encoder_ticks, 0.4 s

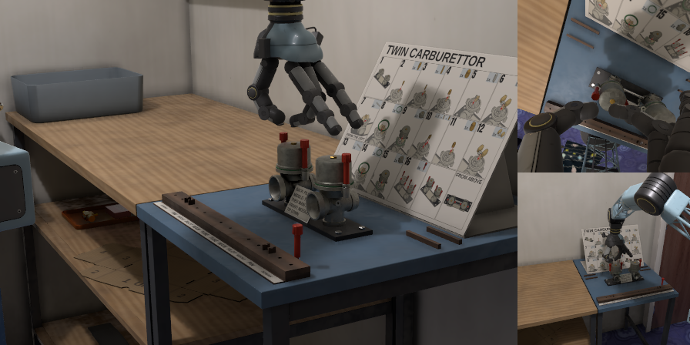R joints -49 55 -56 90 50 62 59, 771 185 952, 0 1 -100, 19 -98 -1, 15, tips 0 -20 158, 30 123 158, 0 18 160, -30 123 159. Torso joints 510. Base. Camera -172 -953 1232, 59 77 -24, 79 -62 -3
1490,2672,1414,3076,2618,2759,2718,15,0,-20,158,30,123,158,0,18,160,-30,123,159,510,0,0,2048

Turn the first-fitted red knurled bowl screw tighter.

1543,2619,1504,3084,2529,2712,2276,15,0,-20,158,30,124,157,0,18,161,-30,125,157,510,0,0,2048
